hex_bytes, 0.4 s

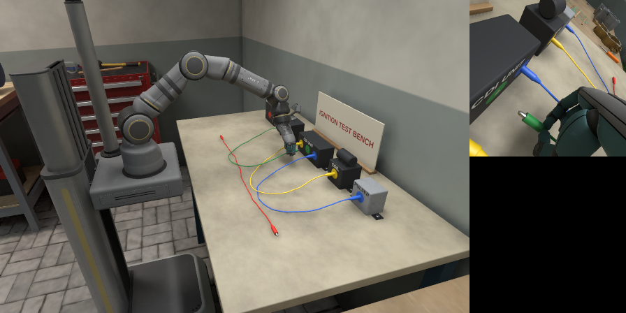R 184 503 942, 6 98 17, 16 16 -97, 0, tips 14 31 91, 16 44 92, 5 38 53. Base. Camera 535, -2 47 88, 100 3 0

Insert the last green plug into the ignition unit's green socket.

8F37FB8077D3709899FEB800800800800800800800800800800800800
